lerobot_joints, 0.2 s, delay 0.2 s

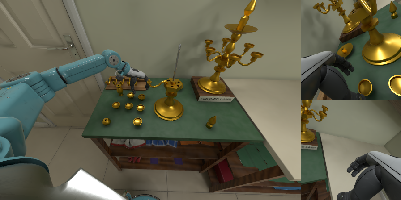R joints 126 76 -83 127 80 -95 75, 454 -332 295, 5 12 -99, 91 -41 0, 52, tips 15 13 124, 24 80 125, 6 80 125. L joints 73 59 -62 91 86 -57 -8, 578 288 81, -3 -8 -100, -81 58 -2, 60, tips 15 -10 125, 24 -84 126, 7 -84 125. Torso joints 234. Base. Camera 171 34 489, 63 30 -72, 43 -90 0
{"right_j1.pos": 126.0, "right_j2.pos": 75.8, "right_j3.pos": -83.1, "right_j4.pos": 127.3, "right_j5.pos": 79.7, "right_j6.pos": -94.9, "right_j7.pos": 75.2, "right_grip.pos": 55, "right_thumb_x.pos": 15.3, "right_thumb_y.pos": 12.9, "right_thumb_z.pos": 124.4, "right_index_x.pos": 24.1, "right_index_y.pos": 80.5, "right_index_z.pos": 125.3, "right_middle_x.pos": 5.9, "right_middle_y.pos": 80.0, "right_middle_z.pos": 125.2, "left_j1.pos": 72.7, "left_j2.pos": 58.9, "left_j3.pos": -61.6, "left_j4.pos": 91.4, "left_j5.pos": 86.1, "left_j6.pos": -56.6, "left_j7.pos": -8.3, "left_grip.pos": 62, "left_thumb_x.pos": 15.0, "left_thumb_y.pos": -9.7, "left_thumb_z.pos": 124.7, "left_index_x.pos": 23.9, "left_index_y.pos": -84.2, "left_index_z.pos": 125.8, "left_middle_x.pos": 6.5, "left_middle_y.pos": -84.4, "left_middle_z.pos": 125.4, "t1.pos": 234.4, "forward.pos": 0.0, "left.pos": 0.0, "turn_left.pos": 0.0}

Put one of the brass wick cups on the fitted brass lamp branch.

{"right_j1.pos": 126.0, "right_j2.pos": 75.8, "right_j3.pos": -83.1, "right_j4.pos": 127.3, "right_j5.pos": 79.7, "right_j6.pos": -94.9, "right_j7.pos": 75.2, "right_grip.pos": 54, "right_thumb_x.pos": 15.4, "right_thumb_y.pos": 12.8, "right_thumb_z.pos": 124.4, "right_index_x.pos": 24.1, "right_index_y.pos": 80.6, "right_index_z.pos": 125.3, "right_middle_x.pos": 5.9, "right_middle_y.pos": 79.6, "right_middle_z.pos": 125.1, "left_j1.pos": 68.3, "left_j2.pos": 57.9, "left_j3.pos": -62.7, "left_j4.pos": 90.7, "left_j5.pos": 83.2, "left_j6.pos": -51.5, "left_j7.pos": -8.4, "left_grip.pos": 57, "left_thumb_x.pos": 15.0, "left_thumb_y.pos": -12.7, "left_thumb_z.pos": 124.7, "left_index_x.pos": 23.9, "left_index_y.pos": -83.3, "left_index_z.pos": 125.8, "left_middle_x.pos": 6.6, "left_middle_y.pos": -83.0, "left_middle_z.pos": 125.4, "t1.pos": 234.4, "forward.pos": 0.1, "left.pos": 0.0, "turn_left.pos": 0.0}
